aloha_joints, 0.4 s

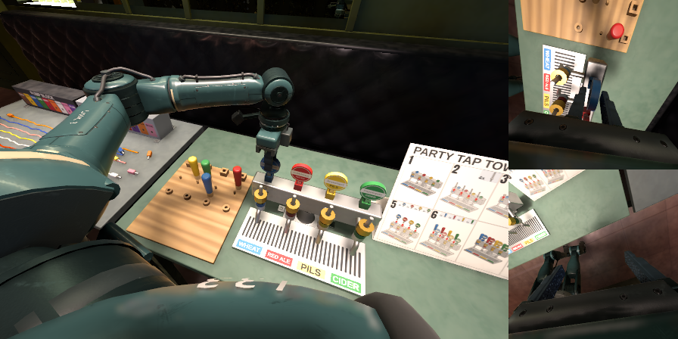R joints 9 111 12 121 -61 97 -147, 309 -368 384, 0 0 -100, 0 -100 0, 110. L joints 83 48 -85 100 86 -91 153, 472 220 201, 0 0 -100, 98 19 0, 26. Torso joints 435. Base. Head 32 45. Camera 99 43 585, 60 37 -71, 52 -85 0
[1.456, 0.831, -1.483, 1.747, 1.493, -1.589, 2.669, 0.24, 0.154, 1.943, 0.218, 2.109, -1.059, 1.686, -2.561, 1.00, 0.435, 0.000, 0.000, 0.000, 0.551, 0.786]

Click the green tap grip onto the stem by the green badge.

[1.529, 0.854, -1.427, 1.750, 1.561, -1.688, 2.615, 0.40, 0.153, 1.943, 0.218, 2.110, -1.059, 1.685, -2.561, 1.00, 0.435, 0.000, 0.000, 0.000, 0.550, 0.786]
